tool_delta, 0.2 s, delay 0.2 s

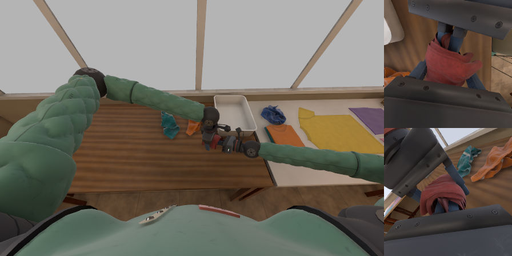R 111 618 388, -89 23 40, 46 41 78, 4. L 105 632 381, 12 99 -6, -42 0 -91, 78. Base. Head 0 52. Camera 796, 0 79 61, 100 0 0

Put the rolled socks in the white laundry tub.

R500500500500500500496 L500497501500500500483 B500500500 E500500
